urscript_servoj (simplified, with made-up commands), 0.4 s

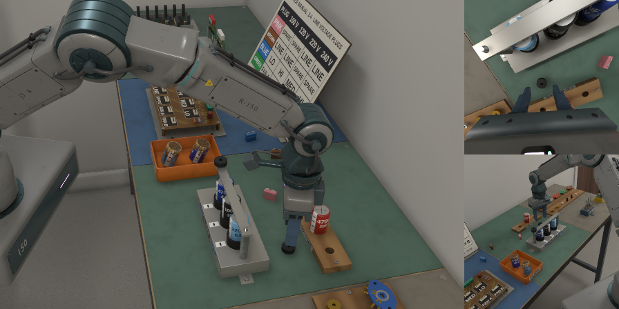R joints 14 49 26 80 -23 58 15, 663 22 908, -1 0 -100, -4 100 0, 44. Torso joints 515. Base. Camera 620 -697 1592, -8 80 -59, 99 14 4
servoj([0.2441, 0.8470, 0.4622, 1.3912, -0.4055, 1.0091, 0.2583])
rq_move(152)
set_torso([0.515])
set_base([0.000, 0.000, 0.0000])

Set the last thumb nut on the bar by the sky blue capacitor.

servoj([0.2530, 0.8608, 0.4759, 1.4054, -0.4315, 0.9821, 0.1730])
set_base([0.000, 0.000, 0.0002])
